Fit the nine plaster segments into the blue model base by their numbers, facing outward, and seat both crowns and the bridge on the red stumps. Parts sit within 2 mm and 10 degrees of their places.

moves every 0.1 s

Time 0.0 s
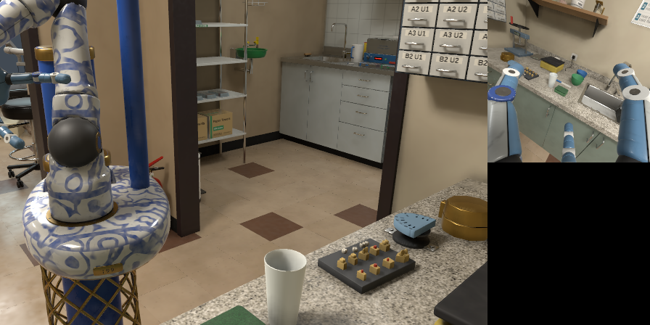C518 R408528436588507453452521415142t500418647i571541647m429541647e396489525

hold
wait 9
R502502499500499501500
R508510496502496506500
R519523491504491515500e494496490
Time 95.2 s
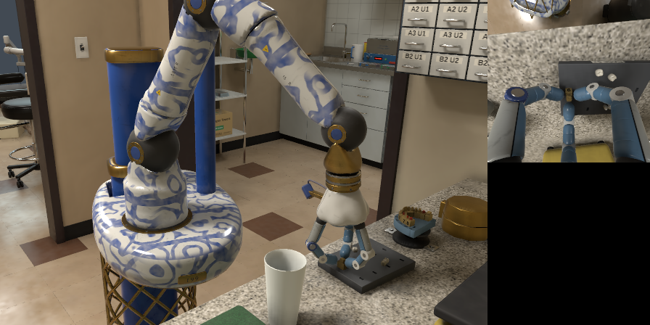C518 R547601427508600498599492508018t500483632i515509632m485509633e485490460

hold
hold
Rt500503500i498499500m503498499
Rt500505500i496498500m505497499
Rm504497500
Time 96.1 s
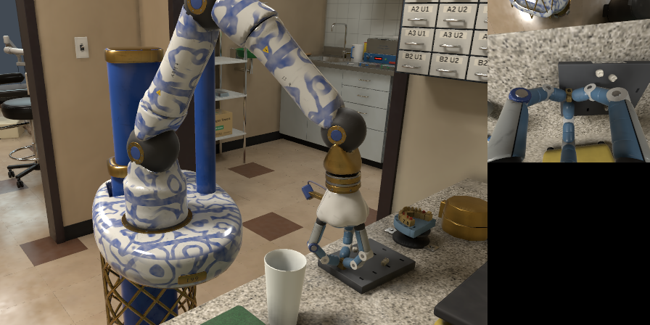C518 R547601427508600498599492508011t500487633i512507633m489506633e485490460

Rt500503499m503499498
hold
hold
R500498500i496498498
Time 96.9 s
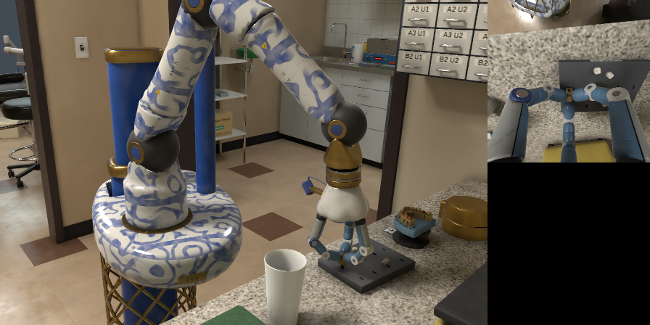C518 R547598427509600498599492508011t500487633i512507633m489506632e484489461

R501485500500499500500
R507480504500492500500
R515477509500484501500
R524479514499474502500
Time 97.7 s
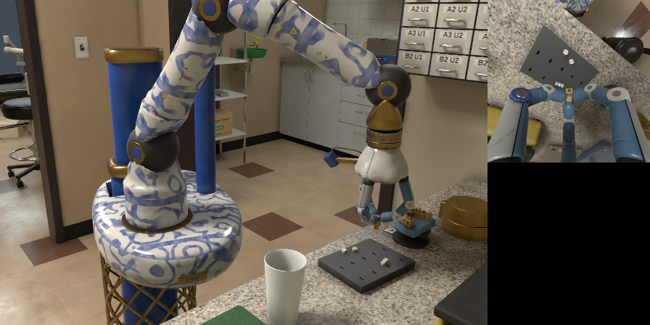C518 R566584440505600502567495574010t500487633i512507633m489506632e491493459

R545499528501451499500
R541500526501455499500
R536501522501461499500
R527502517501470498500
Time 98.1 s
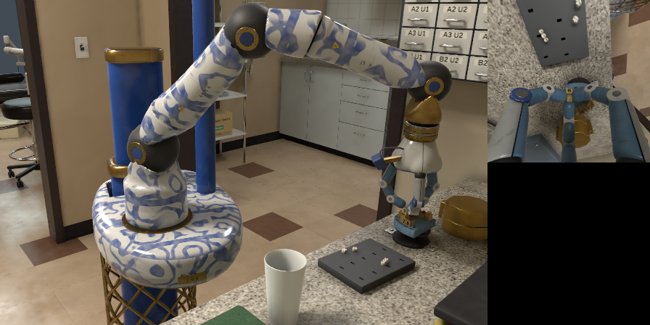C518 R584584451502600506506494600011t500487633i513507633m489506632e504504456

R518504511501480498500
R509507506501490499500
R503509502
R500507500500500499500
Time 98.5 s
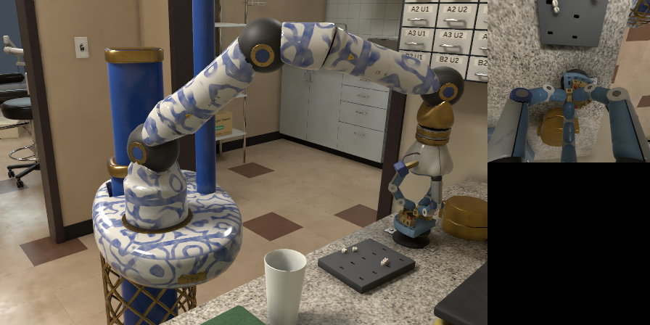C518 R589587454502600507487493599011t500487633i513507633m489506632e509508455

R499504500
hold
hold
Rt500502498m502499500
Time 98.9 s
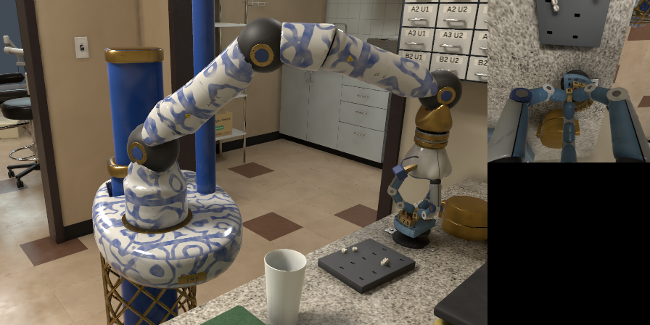C518 R589588454502600507487493599011t500487633i513507633m489506632e509508455

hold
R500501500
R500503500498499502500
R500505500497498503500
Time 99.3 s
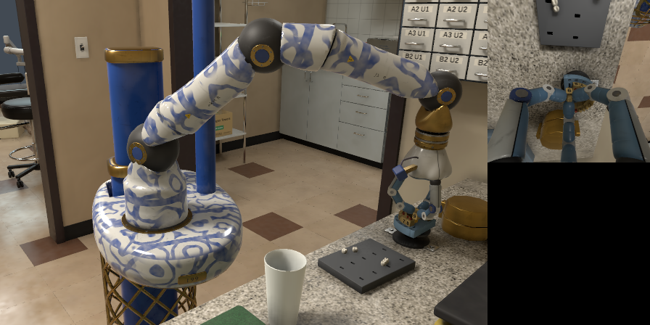C518 R589588454501600506486494599011t500487633i512507633m489506633e509509456

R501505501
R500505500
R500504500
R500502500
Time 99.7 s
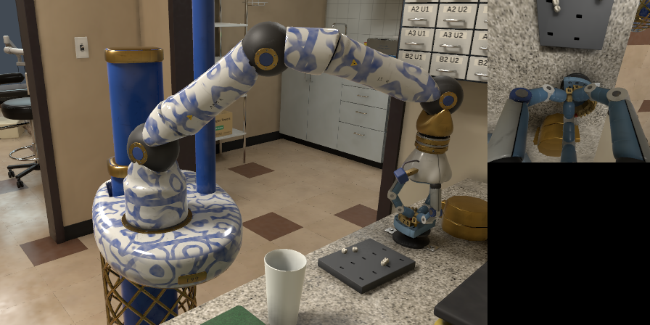C518 R589591454500600504485496599010t500487633i512507633m489506633e511510456

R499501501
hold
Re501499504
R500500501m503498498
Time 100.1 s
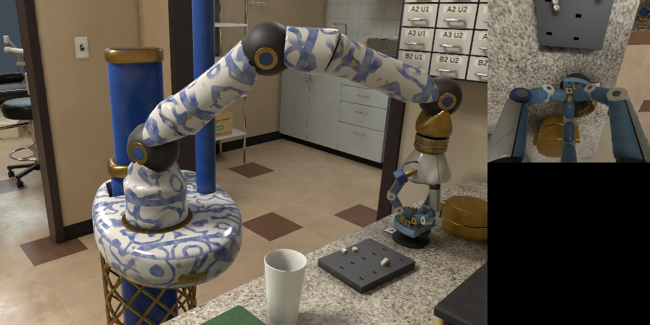C518 R589591454500600504485496599011t500487633i512507633m489506633e511510457

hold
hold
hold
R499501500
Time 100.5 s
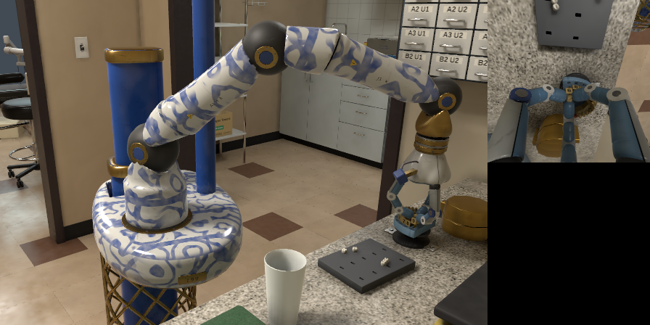C518 R589591455500600504485496599011t500487633i512507633m489506633e511509457

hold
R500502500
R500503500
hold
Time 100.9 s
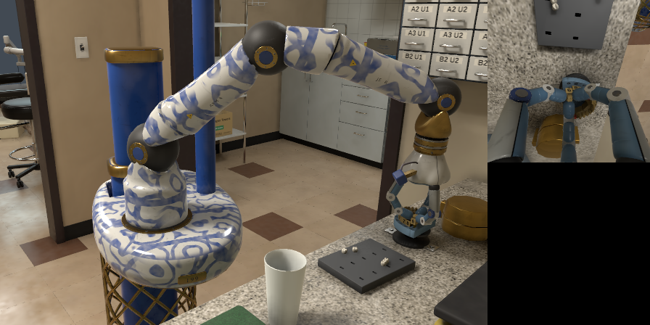C518 R589591455500600504485496599010t500487632i513507633m490506632e511509457

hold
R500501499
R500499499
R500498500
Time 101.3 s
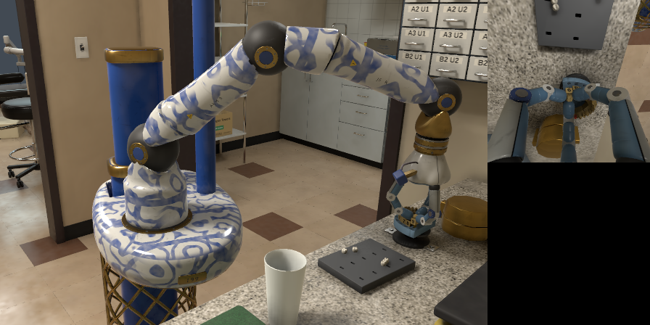C518 R589591454500600504485496599010t500487632i513507633m490506633e511509457

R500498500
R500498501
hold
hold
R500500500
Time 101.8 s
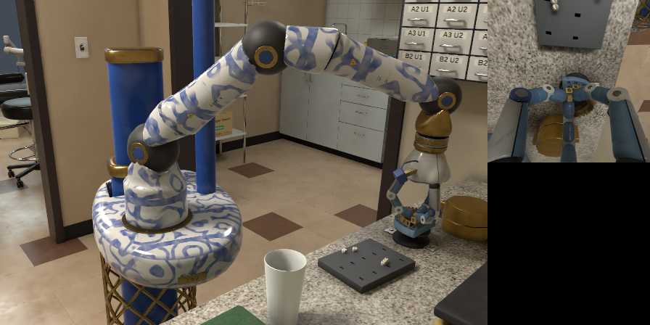C518 R589591455500600504485496599010t500487632i513507633m490506633e511509457

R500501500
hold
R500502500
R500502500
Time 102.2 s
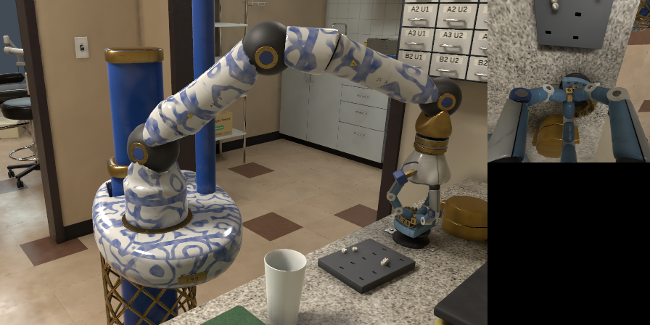C518 R589591455500600504485496599010t500487632i513507633m490506633e511510457

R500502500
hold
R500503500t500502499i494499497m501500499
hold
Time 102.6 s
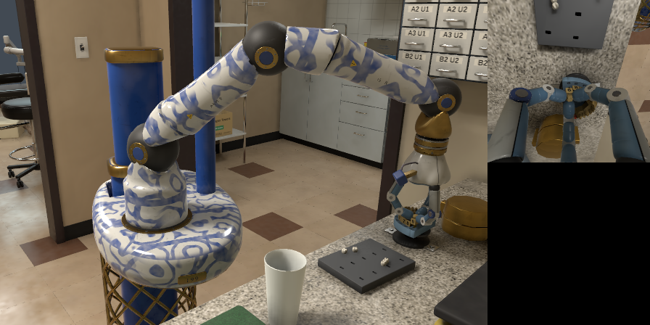C518 R589592455500600504485496599009t500487632i511508633m491506631e511510457

hold
R499501500i497497497
hold
Rt500501500i499498499
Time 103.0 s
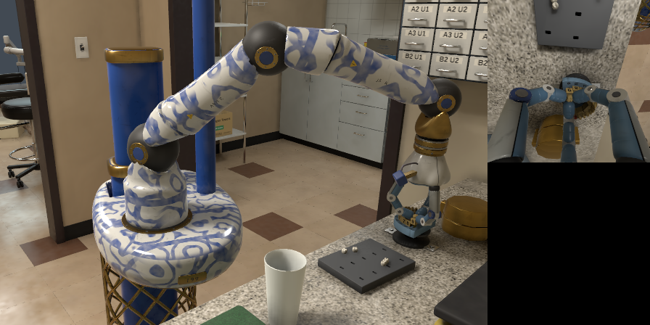C518 R589592455500600504485496599009t500487632i510509632m491506631e511510457

Rt500500501i500500501
Rt500499500i501501500m499501500
Rt500498499i502501500m498501500
Rt500497499i503502500m497501500
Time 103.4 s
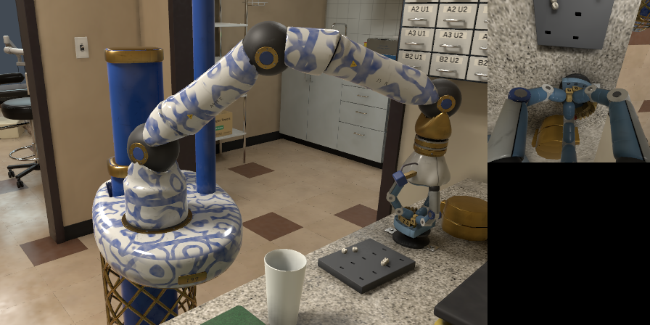C518 R589592455500600504485496599011t500486632i511509632m490506631e511510457

Rt500498500m498501500
R500500500
Ri502501501
hold
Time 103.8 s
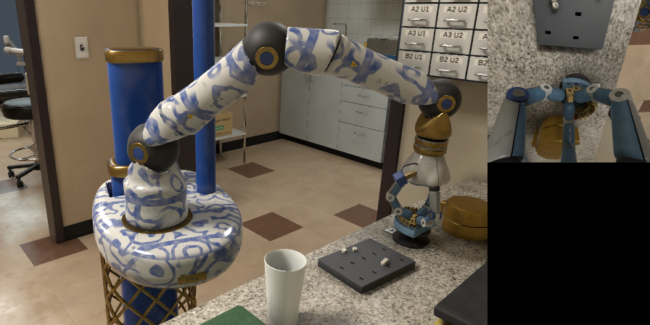C518 R589592455500600504485496599014t500484632i513510632m488507631e511510457

hold
Rt500505500i498496501m503498501
hold
Rt500505500i497496501m503498501
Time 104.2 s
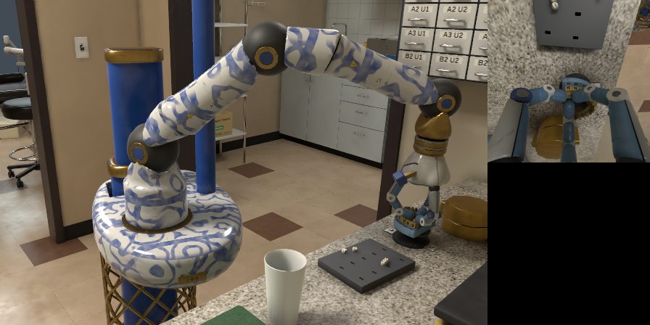C518 R589592455500600504485496599008t500489632i511507632m490505632e511510457

Rt500504500i497497500m504498500
Rt500499500i496497500m504498500
Ri501500500m504498500
Rt500502499i499499499m502499499
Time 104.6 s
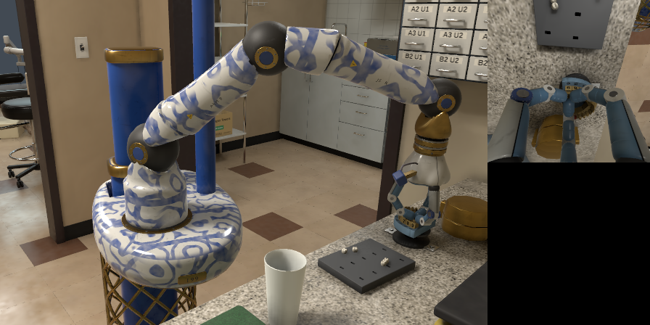C518 R589592455500600504485496599005t500488633i510505632m493504633e511510457

Rt500504498i498499498m502499497
hold
Rt500503499
hold
hold
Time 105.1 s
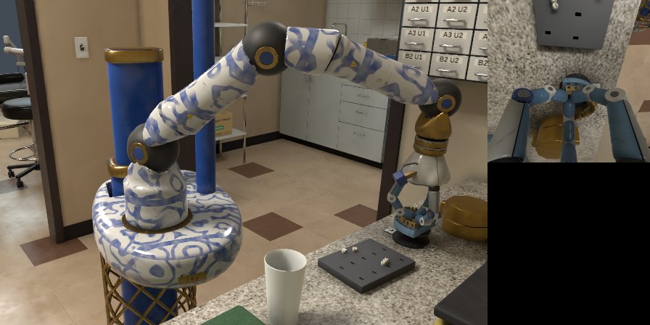C518 R589592455500600504485496599004t500490633i510506632m493504631e511510457

R500499500
R500498500
R500495500i497497498m501500501
R500493500m501499500
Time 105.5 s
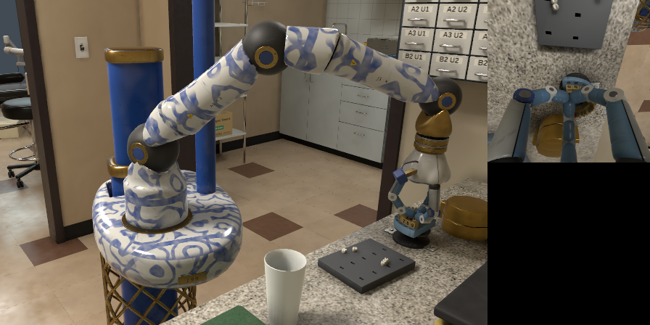C518 R589591455500600504485496599001t500491632i508504631m494504631e511509457

R500493500
R500493500t500502499m502499499
R500494500t500505500i497499501m503498501
hold
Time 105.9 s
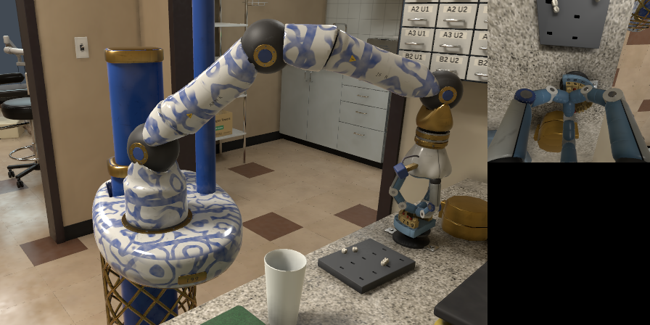C518 R589588455500600504485496599000t500493633i508504632m494504633e510509457

R500498500i496498501
R500499500t500503498i498499499m502498498
Rt500505497i496498497m505497497
hold
Rm505497497
hold
R500497500t500504497
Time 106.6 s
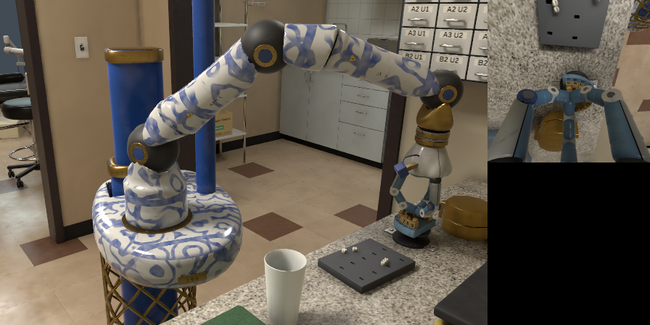C518 R589588455500600504485496599000t500493634i507504634m494504634e510509457

R500494500m504497497
R500495500502500498500t500503497
R499498500504499497500m504498497
R498500499506498495500
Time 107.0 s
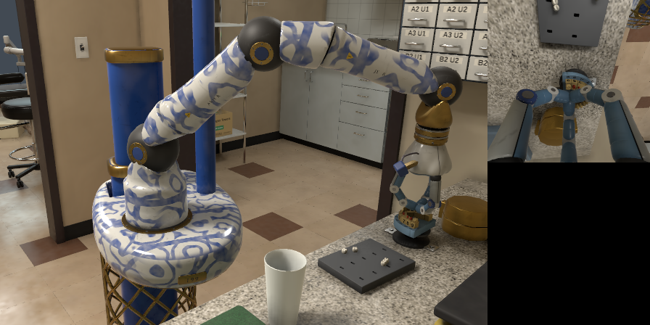C518 R589586455503600508484492598000t500493634i507504633m494504634e509508456

R499500499508498492500
R499500499510498490500m504498497
R498500499512498489500
R498500499513498489500t500503497
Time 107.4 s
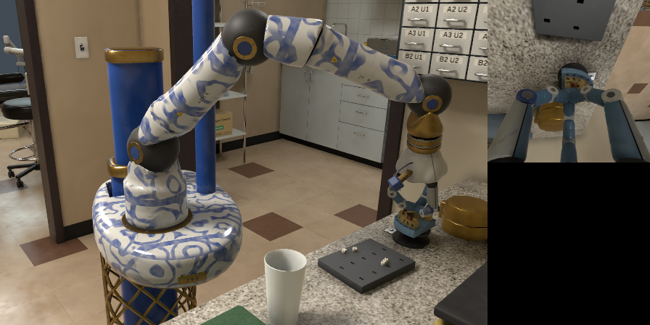C518 R589586455517596524479480596000t500493634i507504633m494504634e502505450

R498499499513497488500
R498500499512497488500m504499497
R499500499512498488500
R499500499513498488500
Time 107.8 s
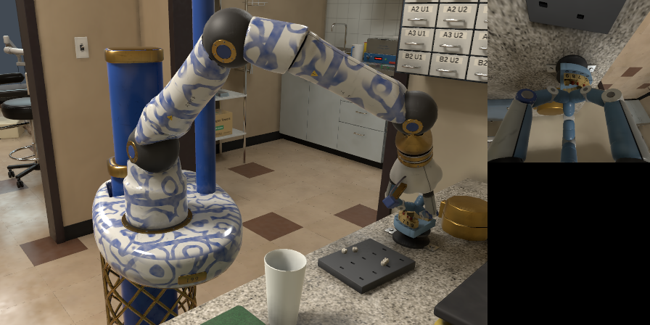C518 R589586455532586541470468590000t500493634i507504633m494504633e495504441

R498500499513498487500
R498501499512498487500m504499497
R499501499512498488500
R499501499511498489500
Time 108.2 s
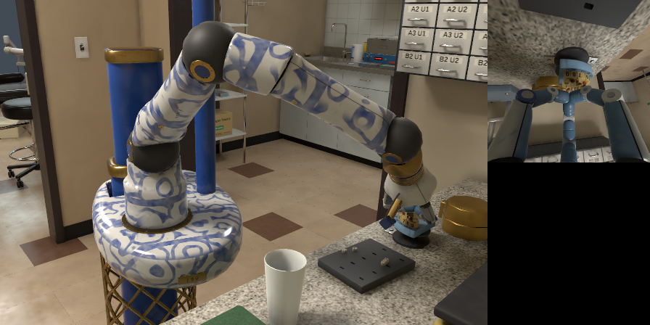C518 R589586455544571555461460583000t500493633i507504633m494504633e488509428

R499500500509498490500
R499500500507499492500t500502498
R499500500505500494500
R500500499503500497500
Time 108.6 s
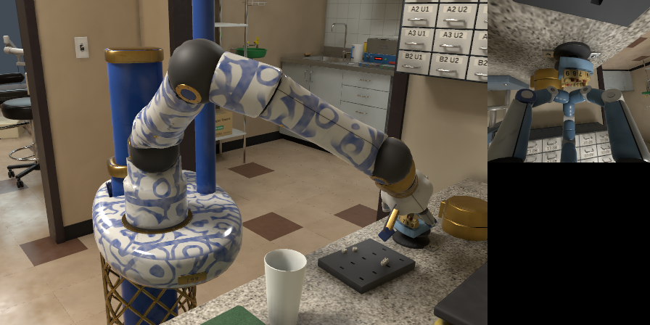C518 R589586455551560562456457579000t500493633i507504633m494504633e483515420

R500500500
hold
hold
R496499499498501503500
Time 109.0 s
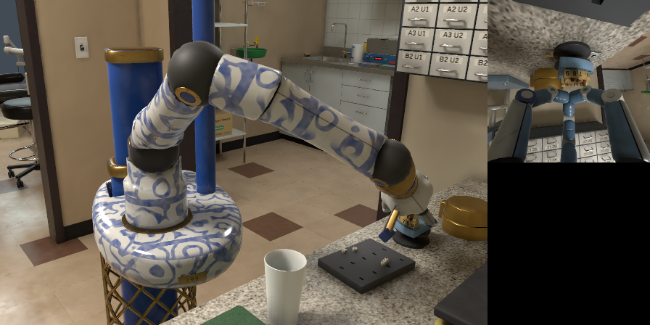C518 R589586455550560562456456578000t500493633i507504633m494504633e483516419

R491499498494502507500t500500498i499499498m501501498
R486499498490503512500t500494499i503502499m496504499
R482499497487504516500t500490500i507504500m492506500
R479499497483505519500t500491500m492505500
